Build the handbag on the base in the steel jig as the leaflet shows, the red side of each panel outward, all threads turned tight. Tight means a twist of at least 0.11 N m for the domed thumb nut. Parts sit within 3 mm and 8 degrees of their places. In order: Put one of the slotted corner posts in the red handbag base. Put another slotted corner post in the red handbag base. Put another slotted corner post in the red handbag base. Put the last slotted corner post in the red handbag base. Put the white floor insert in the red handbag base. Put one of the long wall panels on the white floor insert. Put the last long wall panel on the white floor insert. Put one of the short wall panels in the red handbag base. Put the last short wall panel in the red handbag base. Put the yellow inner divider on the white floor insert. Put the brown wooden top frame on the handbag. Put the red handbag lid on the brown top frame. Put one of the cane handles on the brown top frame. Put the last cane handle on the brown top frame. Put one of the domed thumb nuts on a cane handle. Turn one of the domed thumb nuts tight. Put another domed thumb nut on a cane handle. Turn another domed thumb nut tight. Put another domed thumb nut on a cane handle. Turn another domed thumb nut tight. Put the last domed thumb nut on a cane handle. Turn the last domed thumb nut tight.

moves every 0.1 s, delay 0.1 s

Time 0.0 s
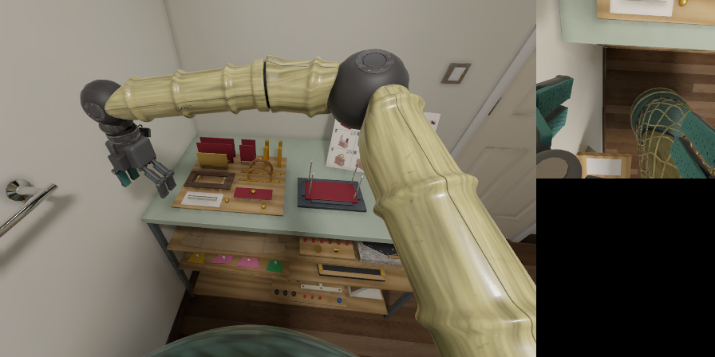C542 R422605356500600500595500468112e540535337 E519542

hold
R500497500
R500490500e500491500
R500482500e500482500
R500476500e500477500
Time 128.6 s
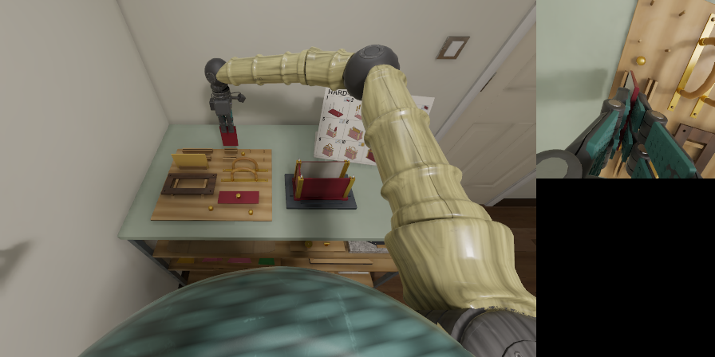C551 R460644434499600501503501400004e562561375 E490551

R559479482500479499500
R562484481500477499500e564492486
R562487480499477499500
R562487480499478499500
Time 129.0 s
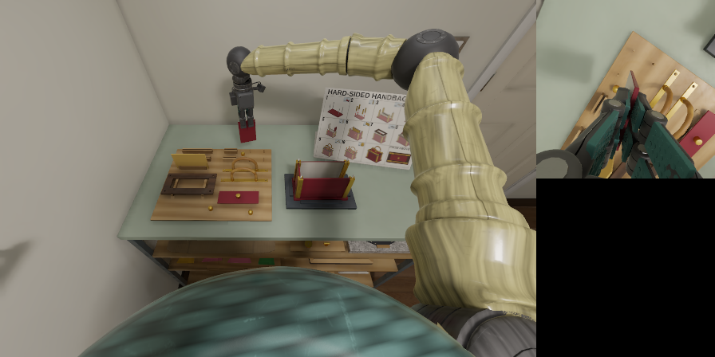C551 R483634427499600503533503406004e587554370 E490551

R563487479500477499500
R562486478500477498500
R560487475500477498500
R558487473500477498500e555502467
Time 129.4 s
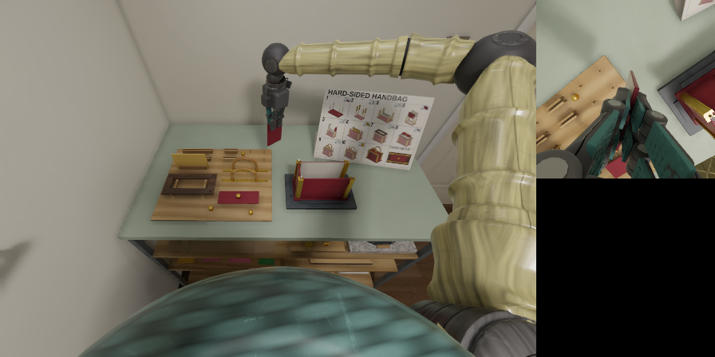C551 R511628418499600504563504422004e615552359 E490551

R558487470500477498500
R557486467500477498500
R554486464500477498500
R552487463500478498500
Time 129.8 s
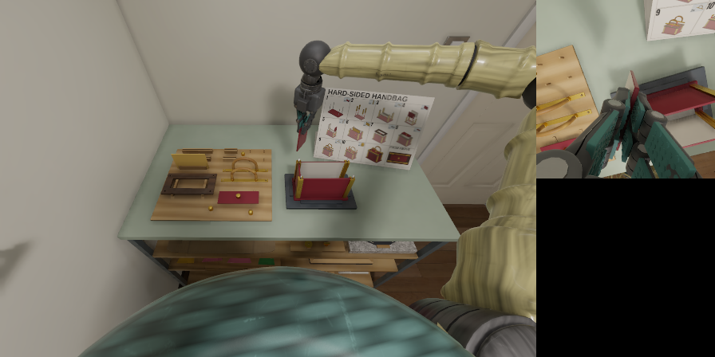C551 R536622405500600506586503449004e639552342 E490551

R549487463499479498500
R547488464499480498500e540514454
R542490468500481497500
R537494472500484498500
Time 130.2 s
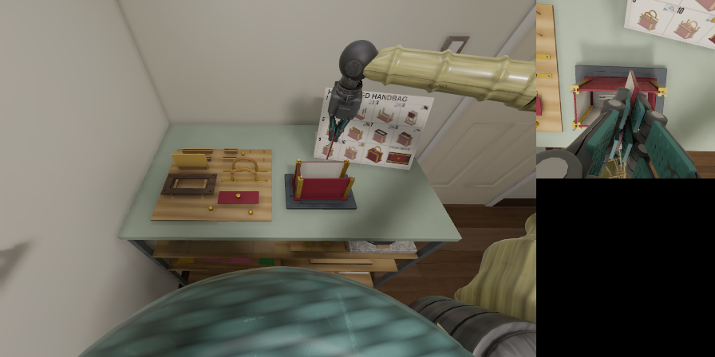C551 R558617389500600508598502479004e660556321 E490551

R528502479499488498500
R519511485499491498500
R510515492499495499500
R504514496500498500500
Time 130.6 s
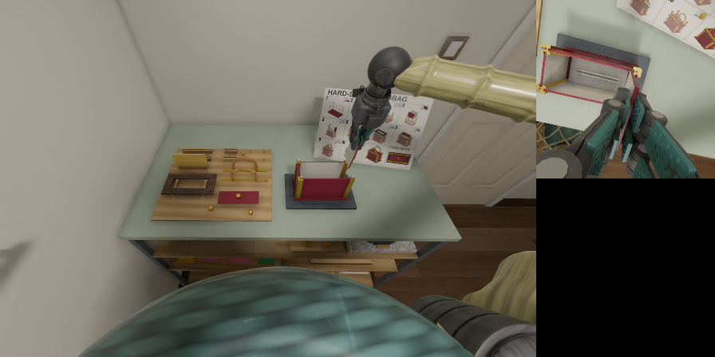C551 R571618380501600508600499498004e669562308 E490551

R502511499500499499500
R500508499
R499505500500500500500
R499503500
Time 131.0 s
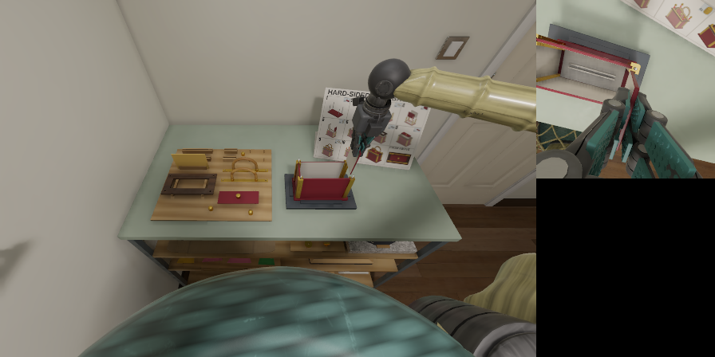C551 R572623379501600508600499501004e670563306 E490551

hold
hold
hold
R500500499
R503501499500499501500
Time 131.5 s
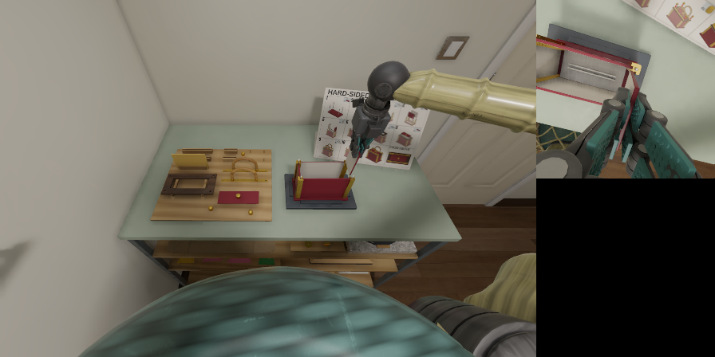C551 R572624379501600508600499500004e670564306 E490551

R504501500
R504501500
R503501500
R502502500
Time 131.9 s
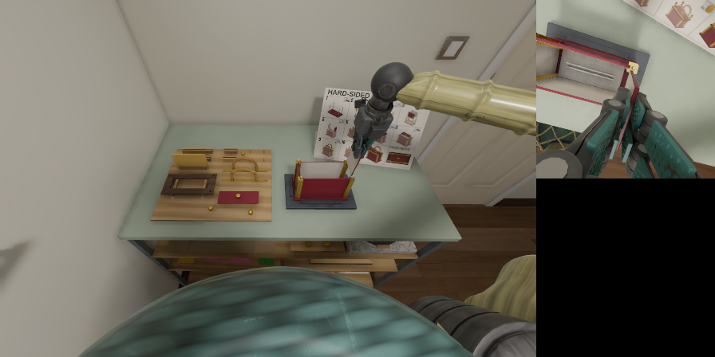C551 R574625379500600508600500501004e671565304 E490551

R501503499
R500503499
R500503499
R500501498
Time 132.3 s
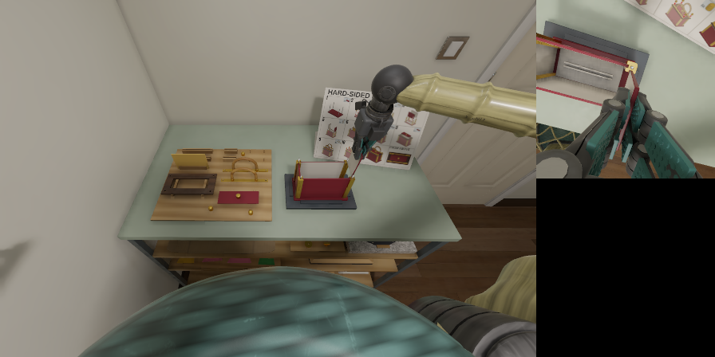C551 R575626379500600508600500501004e672565304 E490551

R499500499499500500500
R499501502496500500500
R499502504495500500500
R499502504495500500500
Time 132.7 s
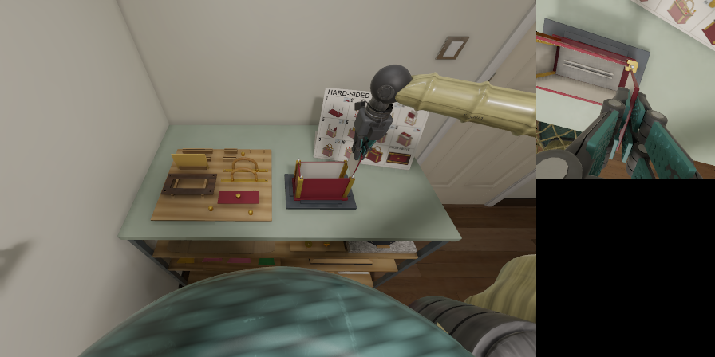C551 R575627379500600504600500501004e671565305 E490551

R499502503
R499502501
hold
hold
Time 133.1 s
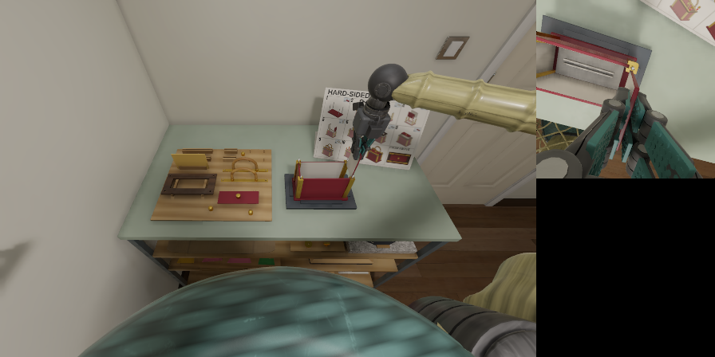C551 R575628380500600501600500501004e670564307 E490551

R500501500
R500508500
R499517499
R499524499
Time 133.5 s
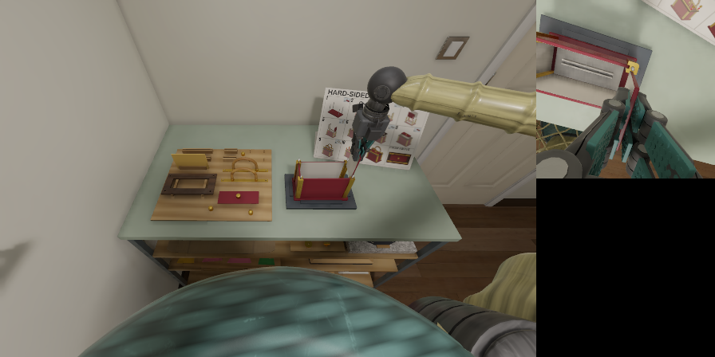C551 R575630380500600501600500501004e670565307 E490551

R499529500
R500531500
R500530499500499501500e498509503
R499527499e498510503
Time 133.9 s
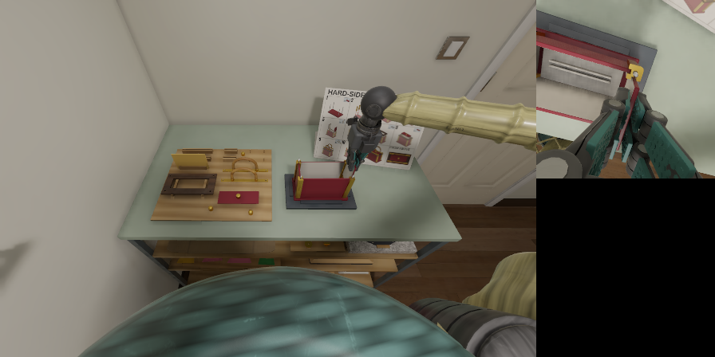C551 R575643380500600501600500502004e669567308 E490551

R499523499500500500500
R499516500
R499510500
R500505499
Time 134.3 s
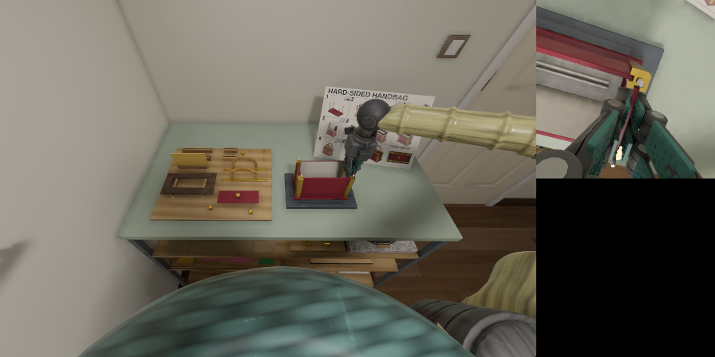C551 R575651380499600500600501502004e669569310 E490551

hold
R500500500
hold
R499500500500500500520
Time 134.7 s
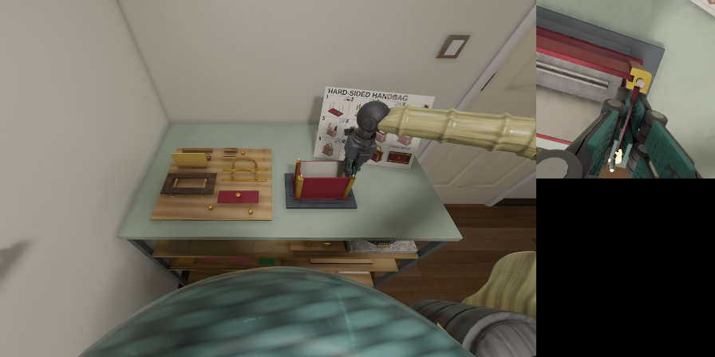C551 R575652380499600500600501502004e669569310 E490551

hold
hold
hold
hold
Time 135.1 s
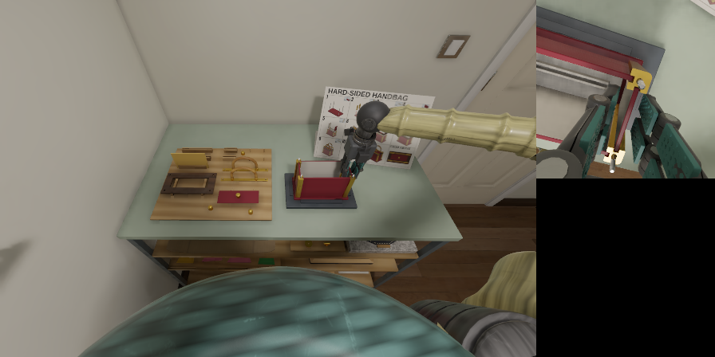C551 R575652380499600500600501502026e669569310 E490551

hold
R499498500
R499489500
R498478500
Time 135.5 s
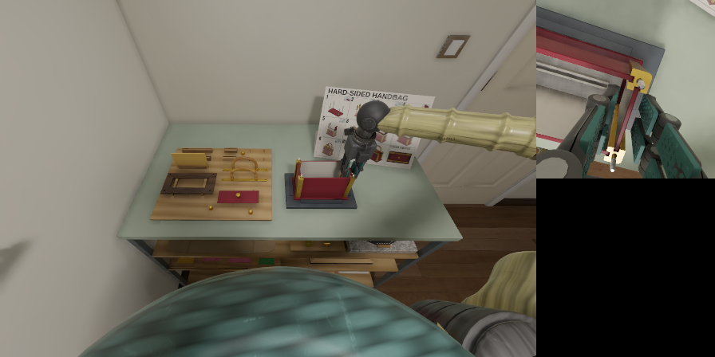C551 R575651380499600500600501502026e669569310 E490551

R488466502500503500500
R475460504500507500496
R456473508500512500500
R442490511499516499500e466484548
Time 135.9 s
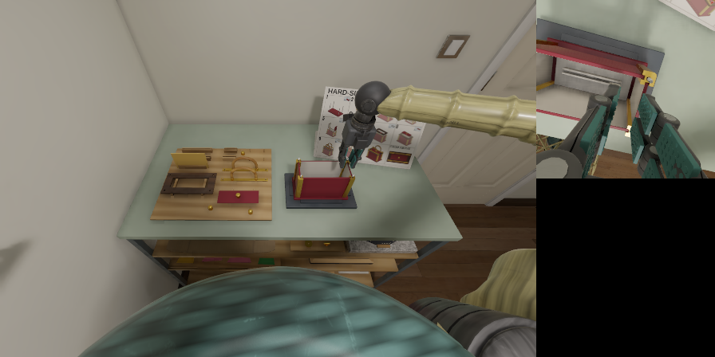C551 R567637382499600501600501494022e667564312 E490551

R436499513499517499500
R436501512500517500500
R437500510501517501500
R437500510501517501500
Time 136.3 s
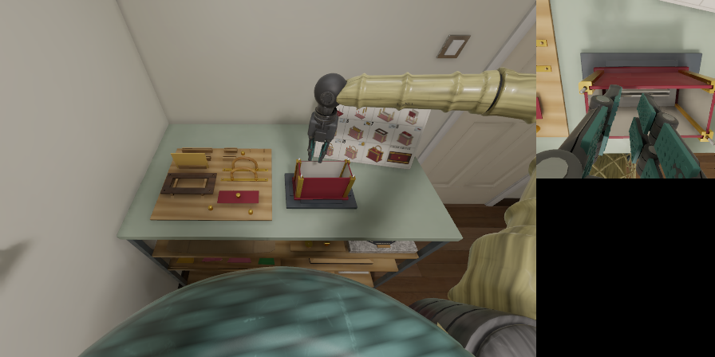C551 R540636387500600500595500469022e649557334 E490551

R436501511500518501500e449494541
R435501512500518501500e447496538
R436501512501517501500e444495535
R437501511501517500500e445496531
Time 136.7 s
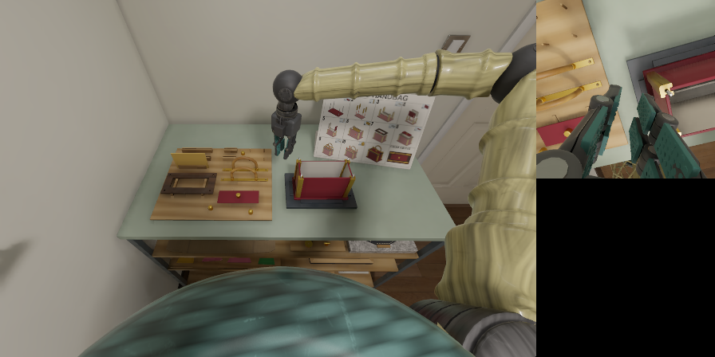C551 R512636391500600500583500445022e626553352 E490551

R436500511500518501500
R436500512501518501500
R436501512501517501500
R436501512501517501500
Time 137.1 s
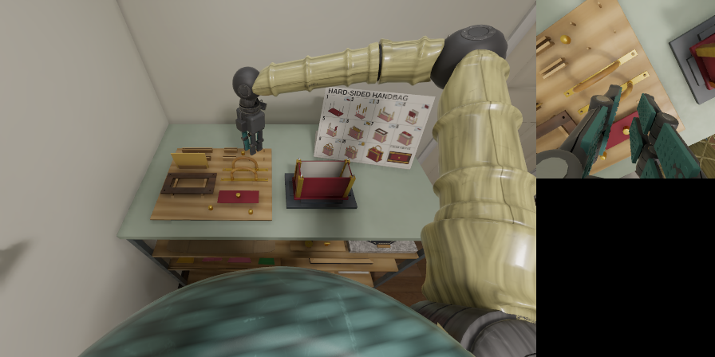C551 R484637396500600500566500424022e600551365 E490551

R437501512501518500500
R437501511501518500500e440504512
R437501512501517501500
R438500512501517501500
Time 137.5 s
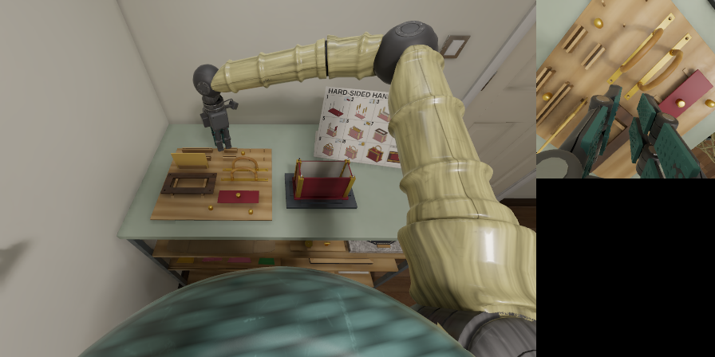C551 R456637401500600500543499410022e573551372 E490551

R438500512501518501500
R438501512501518501500
R441501511501516501500
R446503510501515501500
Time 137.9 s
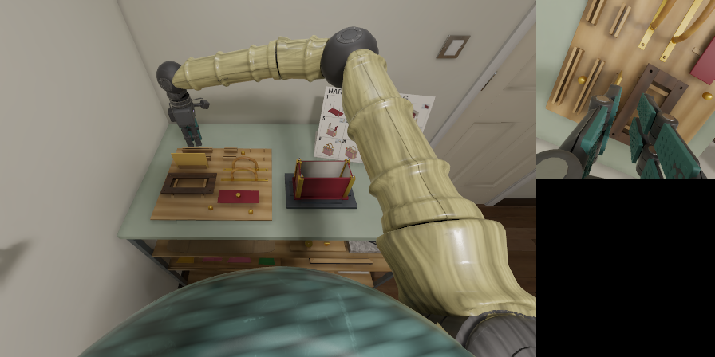C551 R429637406500600499518499402022e545554373 E490551

R458510508501512501500
R470518506501508500500
R484521505501505500500
R494520503
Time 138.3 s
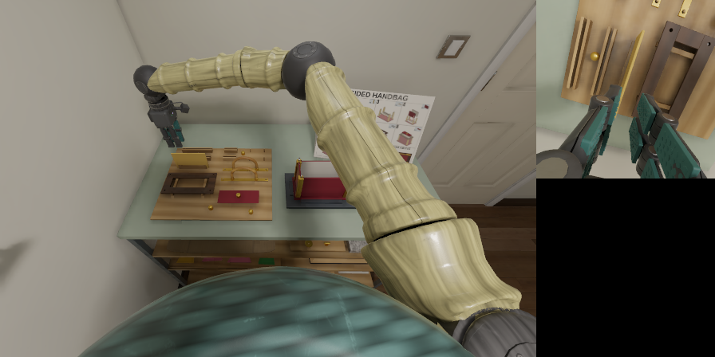C551 R412643409500600499502499400022e524560370 E490551

R500514502
R501509500501500501500
R501506500
R500504500
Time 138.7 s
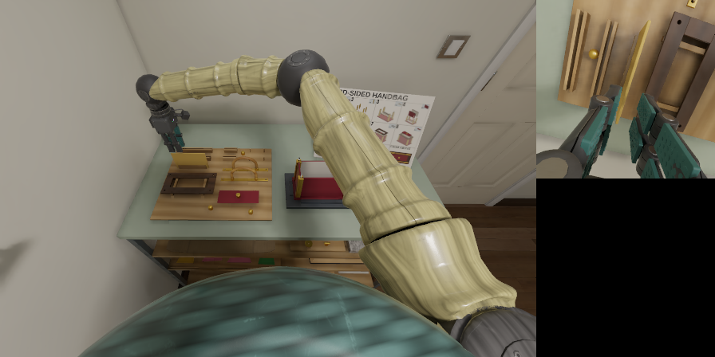C551 R411648409499600500501500400022e522564370 E490551

hold
hold
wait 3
R501500500
hold
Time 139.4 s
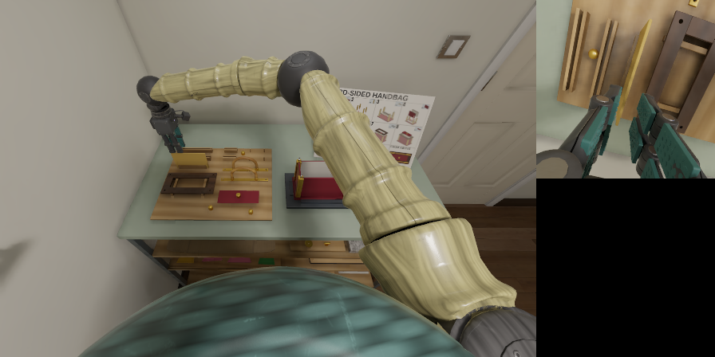C551 R411649410499600500501500400022e522564370 E490551

hold
R500500500
hold
R502501500
R509505500
R516510501
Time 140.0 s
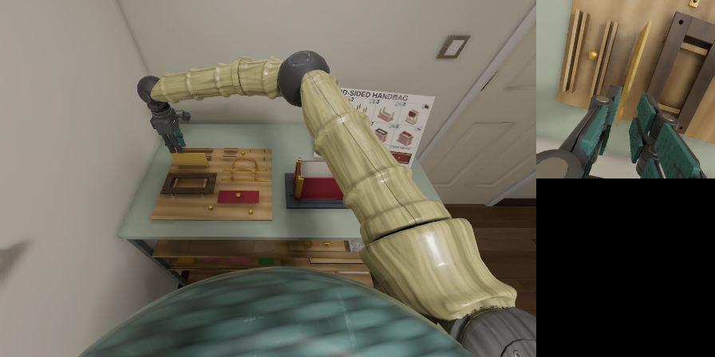C551 R412649410499600500501500400022e522564370 E490551

R518516501
R514520500
R508521499
R502518500
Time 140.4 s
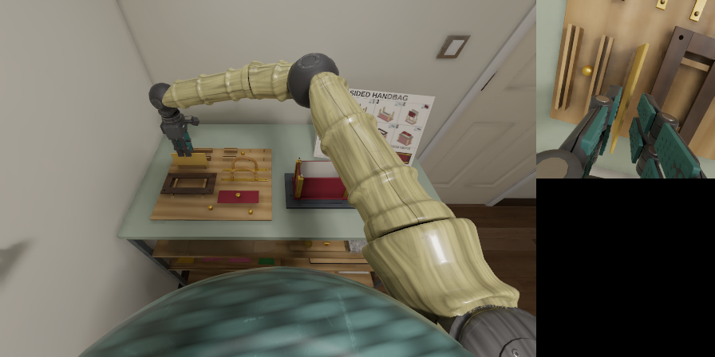C551 R419656410499600500501500400022e528566372 E490551

R500510500
hold
hold
R500500499500500500478
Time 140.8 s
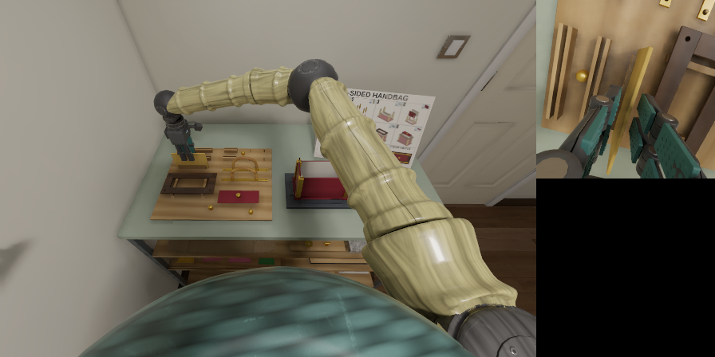C551 R419661410499600500501500400022e528569372 E490551

hold
hold
hold
R500499500
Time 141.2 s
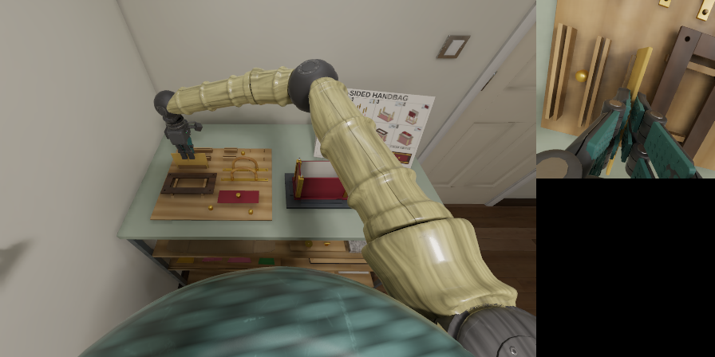C551 R419661410499600500501500400003e528569372 E490551

hold
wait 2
R500490500
R500478500
R500467500
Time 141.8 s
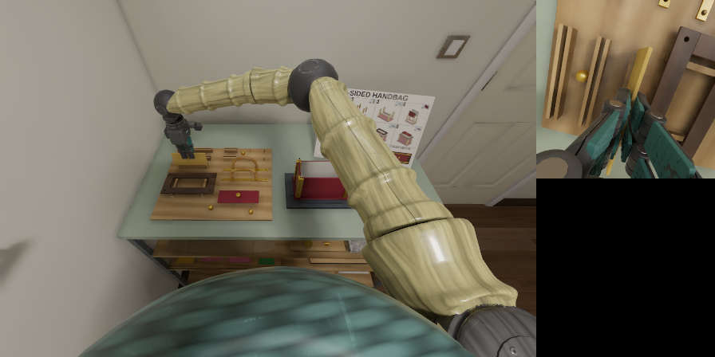C551 R419659410499600500501500400003e529568372 E490551

R499460500
R499448500
R501441500
R506438500
